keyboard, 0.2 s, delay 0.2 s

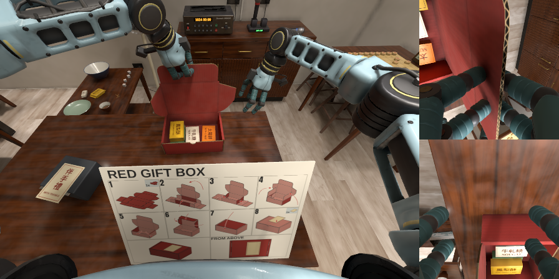R 146 409 490, -31 95 -2, 6 0 -100, 74, tips 18 -45 131, 19 45 131, -19 45 131, -19 -45 131. L -76 274 484, 22 84 49, -5 -50 87, 0, tips 19 5 130, 19 -10 131, -19 -5 130, -19 10 130. Base. Head 0 53. Camera 543, 0 80 60, 100 0 0

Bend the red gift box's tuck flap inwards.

L> s1
